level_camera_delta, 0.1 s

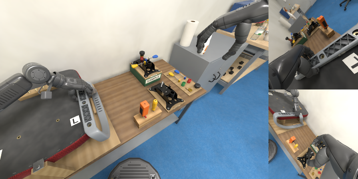R 258 176 321, -1 100 0, -80 0 59, 61, tips 15 9 124, 21 84 125, 4 84 125, -13 85 122, -28 87 109. L -275 449 344, -7 100 3, -89 -5 -46, 44, tips 14 -16 124, 21 -75 125, 4 -76 125, -13 -76 121, -27 -72 110. Base. Head 0 48. Camera 717, 0 75 66, 100 0 0

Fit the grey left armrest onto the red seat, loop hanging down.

R500500500500500500501t500500500i500499500m500499500r500499500l500500500 L500505501500499501485t502467491i499519496m500511497r500505499l500500500 B500500500
